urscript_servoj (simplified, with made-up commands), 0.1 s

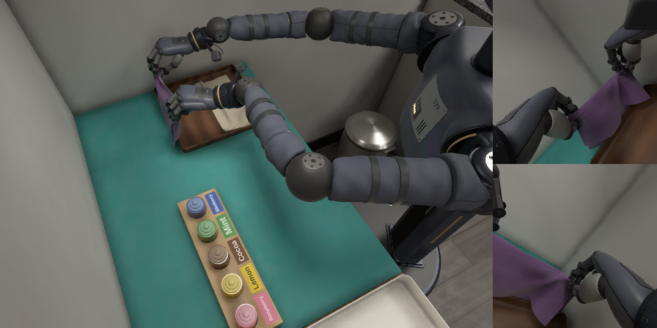R joints 75 26 -66 50 74 -23 -5, 840 -173 133, 52 22 -82, 76 31 57, 0, tips 16 41 123, 22 55 126, 4 57 125, -13 51 122, -28 53 109. L joints 90 8 -99 74 19 -67 92, 743 -20 134, 57 4 -82, -82 -5 -57, 0, tips 15 -41 123, 20 -56 124, 4 -56 124, -12 -52 122, -28 -54 110. Torso joints 589. Base. Camera 482 622 837, 6 -57 -82, -99 -12 0
right: servoj([1.3147, 0.4506, -1.1571, 0.8680, 1.2899, -0.3967, -0.0933])
right: rq_move(255)
right: set_thumb([0.016, 0.041, 0.123])
right: set_index([0.022, 0.055, 0.126])
right: set_middle([0.004, 0.057, 0.125])
right: set_ring([-0.013, 0.051, 0.122])
right: set_little([-0.028, 0.053, 0.109])
left: servoj([1.5655, 0.1445, -1.7329, 1.2867, 0.3260, -1.1728, 1.6098])
left: rq_move(255)
left: set_thumb([0.015, -0.041, 0.123])
left: set_index([0.020, -0.056, 0.124])
left: set_middle([0.004, -0.056, 0.124])
left: set_ring([-0.012, -0.052, 0.122])
left: set_little([-0.028, -0.054, 0.110])
set_torso([0.589])
set_base([0.000, 0.000, 0.0000])

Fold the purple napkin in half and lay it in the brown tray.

right: servoj([1.2791, 0.5081, -1.1732, 0.9563, 1.2146, -0.4212, 0.0021])
right: set_thumb([0.016, 0.051, 0.120])
right: set_index([0.020, 0.047, 0.122])
right: set_middle([0.004, 0.053, 0.123])
left: servoj([1.5296, 0.1311, -1.7296, 1.3130, 0.3308, -1.2046, 1.6185])
left: rq_move(254)
left: set_thumb([0.016, -0.050, 0.119])
left: set_index([0.020, -0.051, 0.122])
left: set_middle([0.004, -0.054, 0.123])
left: set_ring([-0.012, -0.053, 0.122])
